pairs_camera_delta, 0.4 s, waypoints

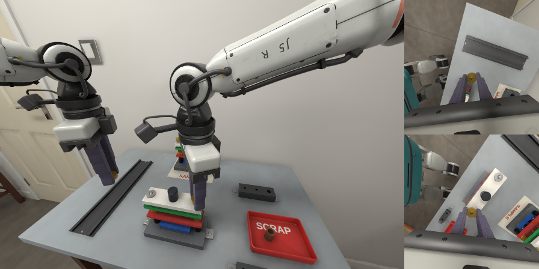R -12 153 326, 0 89 45, -30 -43 85, 27. L -240 107 354, 0 89 45, -27 -44 86, 27. Base. Camera 434, 0 -89 -45

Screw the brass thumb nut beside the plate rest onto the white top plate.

R: position x=+0 y=+0 z=+0 rotation rx=+0.0 ry=-0.1 rz=+0.0 grip=+19 | L: position x=+0 y=+0 z=+0 grip=-10 | base forward=+0 left=+0 turn_left=+0.0
